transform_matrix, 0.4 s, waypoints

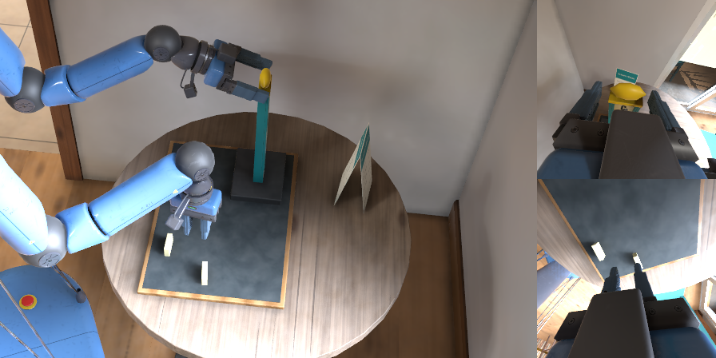R 479 -181 139, 0 0 -100, 82 -58 0, 28. L 687 1 341, 85 -39 -36, -42 -91 0, 84. Base. Camera 191 -1161 1577, 26 57 -78, 93 -35 5
right matrix: 0.576 0.817 0.001 0.479 0.817 -0.576 0.002 -0.181 0.003 -0.001 -1.000 0.139; gripper: 0.028
left matrix: 0.323 -0.415 0.851 0.687 -0.148 -0.910 -0.388 0.001 0.935 -0.001 -0.355 0.341; gripper: 0.084
base: 0.000 0.000 0.000

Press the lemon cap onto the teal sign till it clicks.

right matrix: 0.576 0.817 0.001 0.479 0.817 -0.576 0.003 -0.181 0.003 -0.001 -1.000 0.139
left matrix: 0.323 -0.416 0.850 0.670 -0.148 -0.910 -0.388 0.009 0.935 -0.001 -0.355 0.343
